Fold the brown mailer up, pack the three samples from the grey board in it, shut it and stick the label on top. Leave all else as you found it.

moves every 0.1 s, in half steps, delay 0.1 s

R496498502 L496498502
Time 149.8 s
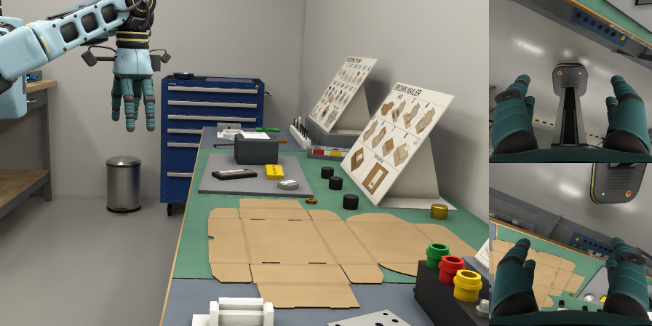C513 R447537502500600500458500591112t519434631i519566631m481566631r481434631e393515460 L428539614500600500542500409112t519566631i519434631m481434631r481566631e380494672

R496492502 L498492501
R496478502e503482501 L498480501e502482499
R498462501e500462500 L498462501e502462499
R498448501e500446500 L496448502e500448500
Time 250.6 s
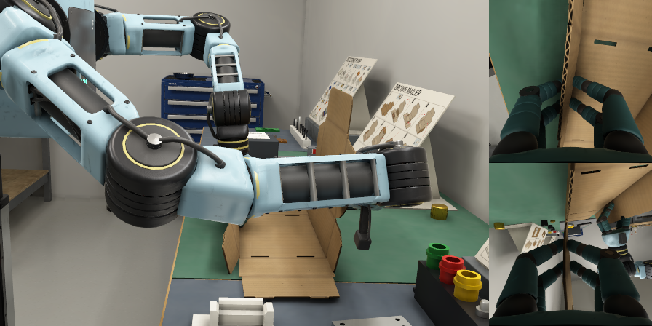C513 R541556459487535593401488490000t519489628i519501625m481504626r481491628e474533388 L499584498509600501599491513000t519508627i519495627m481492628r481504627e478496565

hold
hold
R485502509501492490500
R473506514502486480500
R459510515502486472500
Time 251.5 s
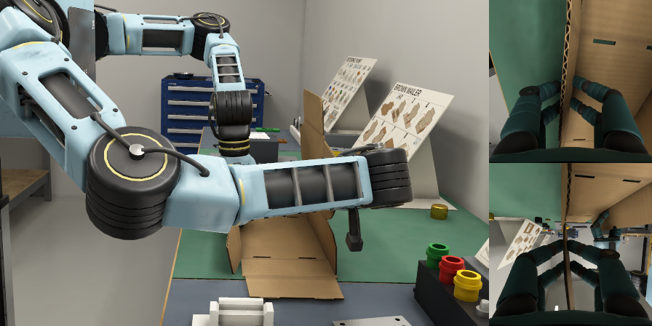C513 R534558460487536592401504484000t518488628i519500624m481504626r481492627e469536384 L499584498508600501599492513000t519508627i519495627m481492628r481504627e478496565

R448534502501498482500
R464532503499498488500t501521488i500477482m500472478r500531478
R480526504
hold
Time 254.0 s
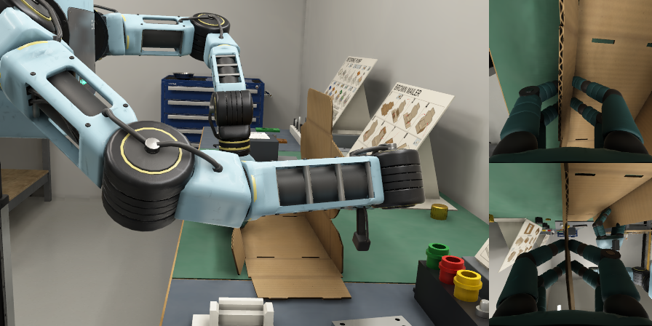C513 R540557461483534592402495483000t519490627i519502625m481505627r481493628e475534390 L499584498507600501599493514000t518508627i519495627m481493628r481505627e478496564

R538500505496500532500
Rm500473479r500531475
hold
hold
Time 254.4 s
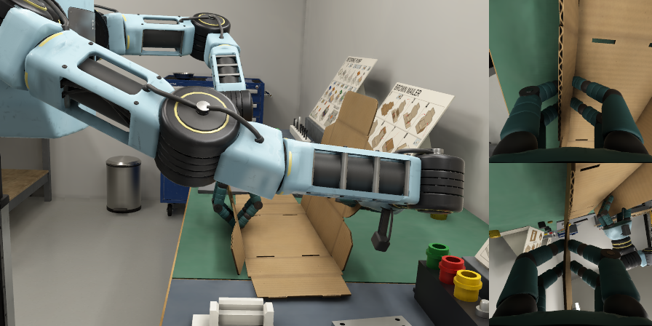C513 R547557461476532592405474484000t519490627i519502625m481505626r481492628e485526405 L499584498507600501599492513000t518508627i519495627m481493628r481505627e478496564

R498498500
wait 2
R496504502t500510495i500486491m500485491r500518489
Rt500499500i500499500m500501500r500501500
R494504502t500498500i500502500m500502500r500498500
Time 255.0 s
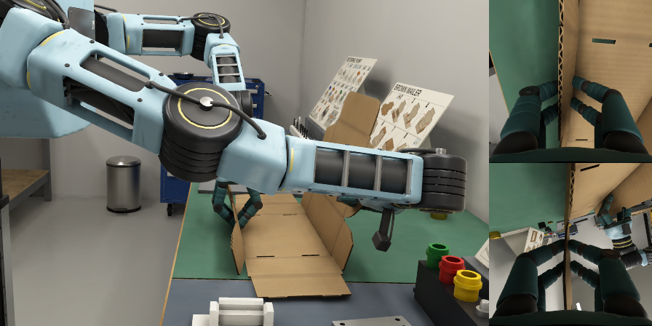C513 R548557461476532592405474484000t519489627i519502625m481505626r481492628e486525405 L499584498508600501599492514000t518508627i519495627m481493628r481505627e478496564

R494500504t500496500i500504500m500504500r500497500
R492498503t500488501i500515502m500515502r500489501
R492496499t500475503i500534504m500529504r500472502
R494488473t500472503i500539504m500534504r500460501
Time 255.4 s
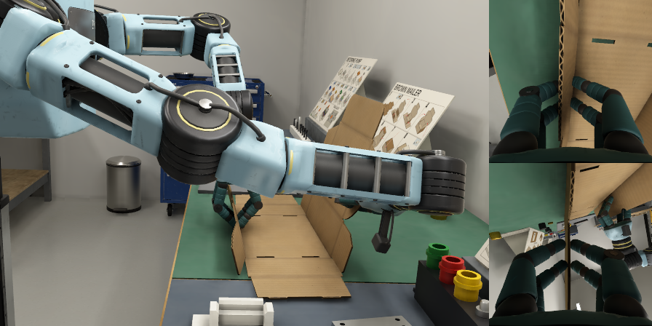C513 R547558461476532592405474484009t519484628i519509627m481510627r481486628e485526405 L499584498507600501599492514000t518508627i519495627m481493628r481505627e478496564

R494480445i500528502m500526502r500472501
R492472423t500490500i500514500r500488500
R487470413t500496500m500507500r500499500 L496508502
R477472414498500500500 L490508495
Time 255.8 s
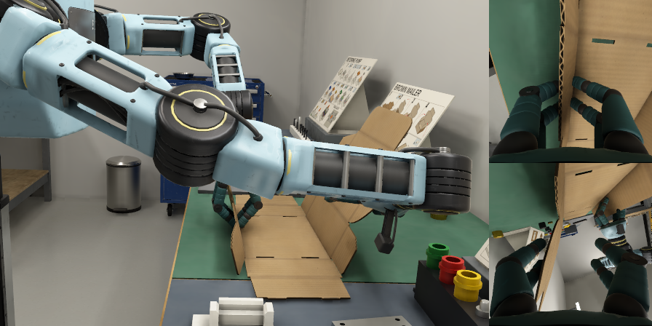C513 R547555453476532592405475484073t519456631i519545631m481543631r481452631e484525398 L499584498507600501599492513000t518508627i519495627m481493628r481505627e478496564

R472478420494500498500m500502500r500502500 L483506487500504500500
R471490436484500495500t500499500 L475506480
R476504452475498492500 L472506474500506502500
R480516468465498489500 L472506472
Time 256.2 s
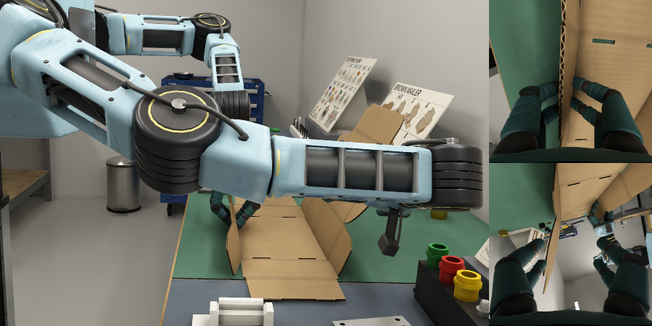C513 R543552440477537590404475486075t519455631i519545631m481545631r481454631e479525388 L497584496508600501599492512000t518508628i519495627m481493628r481505627e478496563

R485524481459496487500 L474506474498504502500
R489528487455496486500 L479508482
R491530489455496486500 L487512491t501482490i499530476m499532474r499469476
R491530491453496486500
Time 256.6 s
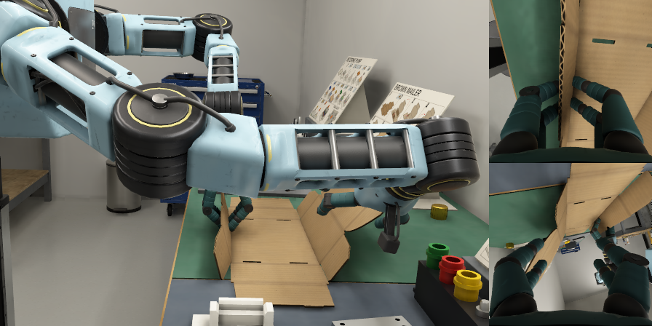C513 R541556437478557579403479489075t519454631i519545631m481545631r481454631e477523383 L494584492508600501599492510000t518508628i519495627m481493628r481505627e479497560

R491532489453498484500 L494512498
R489532491453498484500 L494512498500502502500
R489532489453498484500
R491532489453496484500
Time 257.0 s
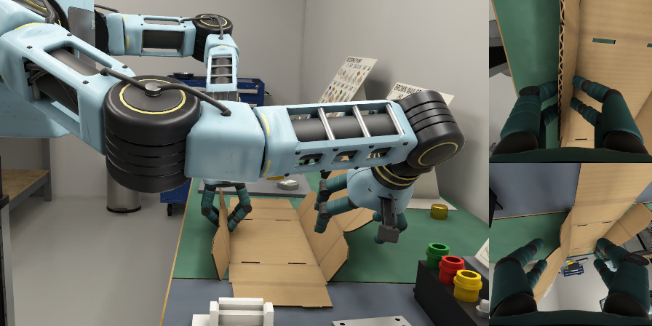C513 R540561435482575564402484492075t519454631i519545631m481545631r481454631e476521381 L494584492508600501599492510000t519508628i519495627m481493628r481505627e479497560

R491532489453496484500 Lt499480488i500529478m500531476r500470477
R491532489455496486500
R489532489453498486500
R491532489453498486500
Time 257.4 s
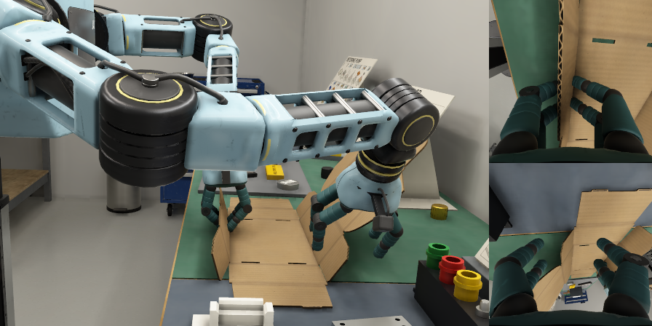C513 R539567433488590542401490493075t519454631i519545631m481545631r481454631e475520379 L494584492508600501599492510000t519508627i519495627m481493628r481505627e479497560

R491534489453498484500
R491534489453496484500
R491532491457496487500
R492522493469498490500
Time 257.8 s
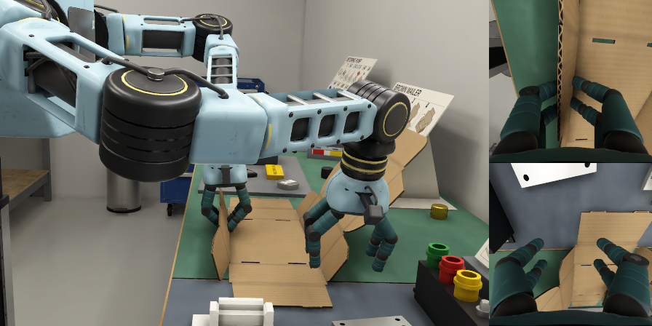C513 R538573430497599515400497493075t519454631i519545631m481545631r481454631e476519380 L494584492508600501599492510000t519508627i519495627m481493628r481505627e479497560

hold
R496504498492500497500
hold
R498500500
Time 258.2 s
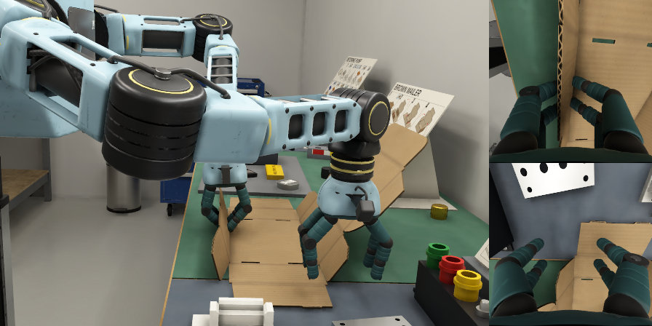C513 R537576429500600504400500493075t519454631i519545631m481545631r481454631e476519380 L494584492508600501599492510000t519508627i519495627m481493628r481505627e479497560

hold
hold
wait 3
R494506520
R491512539500504500500
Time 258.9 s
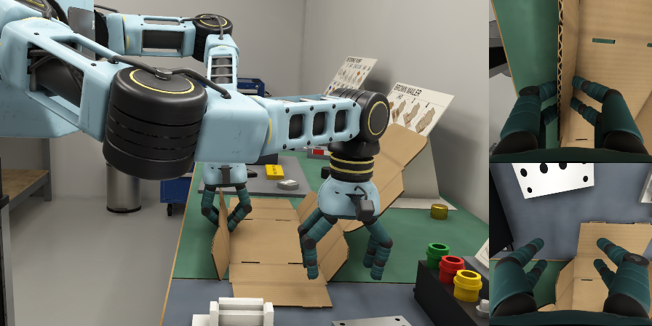C513 R537576430500600503400500493075t519454631i519545631m481545631r481454631e477519381 L494584492508600501599492510000t519508627i519495627m481493628r481505627e479497560

R488518557
R483516561500506500500
R464504545502504500500
R444488526
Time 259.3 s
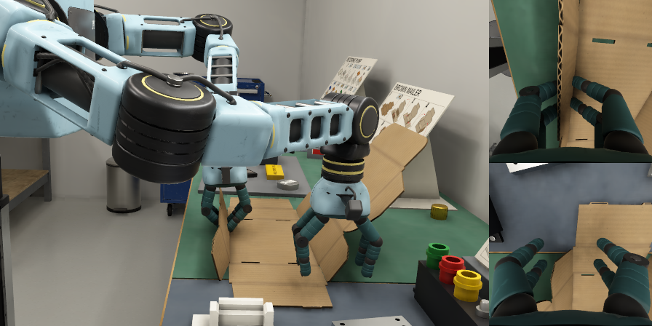C513 R535578439500600503400500496075t519454631i519545631m481545631r481454631e479521384 L494584492508600501599492510000t519508627i519495627m481493628r481505627e479497560

R429478514504502500500
R425476514506500500500
R429482531r500501501
R438488545r500502501
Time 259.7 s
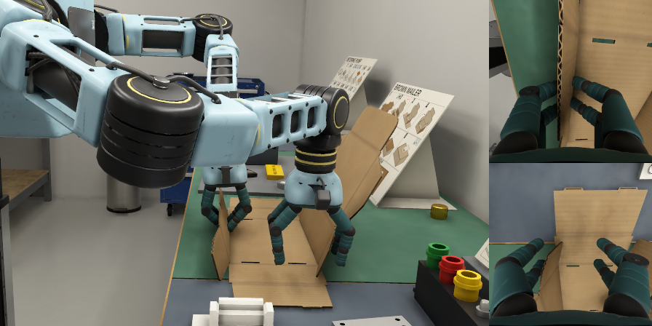C513 R525575441500600505400501497075t519454631i519545631m481545631r481453631e476521380 L494584492508600501599492510000t519508627i519495627m481493628r481505627e479497560

R453496561
R464506571502498500500
R478518575r500503500
R490530575r500503500
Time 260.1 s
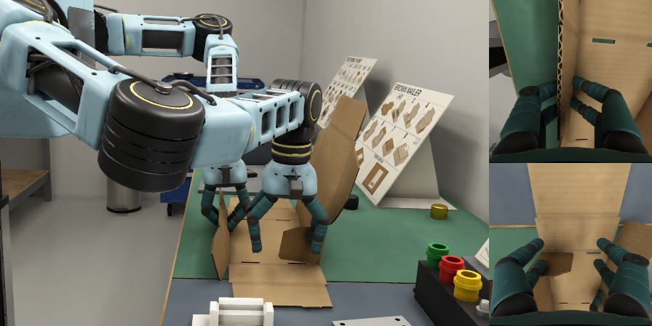C513 R518575450500600506400501496075t519454631i519545631m481545631r481453631e476522381 L494584492508600501599492510000t519508627i519495627m481493628r481505627e479497560

R509538571498500500500
R521538564
R523528544
R511512517r500499500
